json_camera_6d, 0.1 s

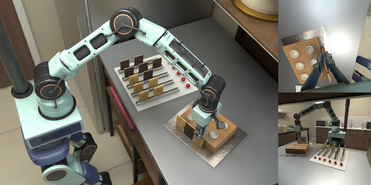R 240 164 1235, 0 64 77, -73 52 -44, 7. Base. Camera 1140, 1 -64 -77
{"arm": {"position": [0.240, 0.164, 1.235], "rotation": [0.681, 0.565, -0.466, -0.732, 0.522, -0.438], "gripper": 0.007}, "base": [0.000, 0.000, 0.000]}

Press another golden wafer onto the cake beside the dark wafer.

{"arm": {"position": [0.247, 0.160, 1.239], "rotation": [0.682, 0.568, -0.460, -0.732, 0.524, -0.437], "gripper": 0.008}, "base": [0.000, 0.000, 0.000]}
